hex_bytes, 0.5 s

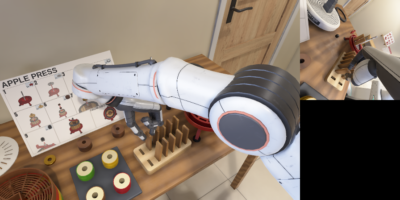R -11 594 454, 21 93 -31, 81 0 58, 4, tips 21 48 176, 22 85 178, 9 62 106, -14 57 94, -30 55 85. Base. Camera 711, 0 69 72, 100 0 0

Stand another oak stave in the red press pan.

80A801811800800800FE47FF81B7FF8017CE801800800800800800800800800800800800800
